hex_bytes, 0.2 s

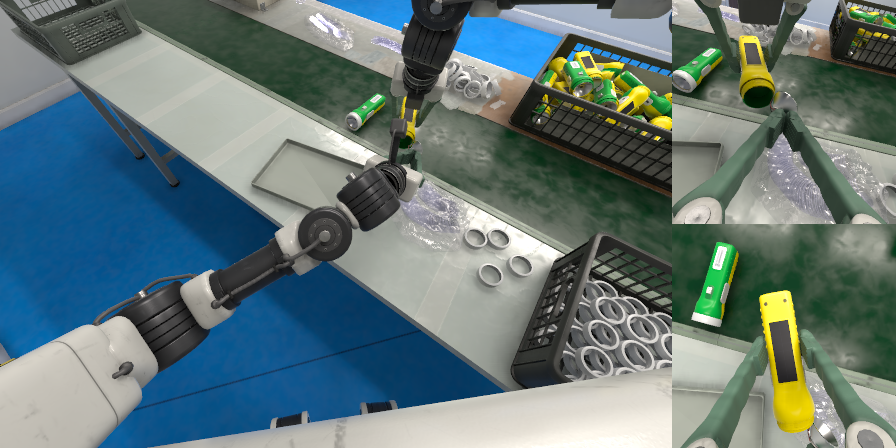R 174 458 577, 10 91 40, 97 0 -24, 36. L 166 460 443, 47 44 77, 85 0 -52, 0. Camera 576, 0 86 51, 100 0 0

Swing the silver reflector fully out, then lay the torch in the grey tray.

800800800800800800DA07E384E7C2800800800FFD
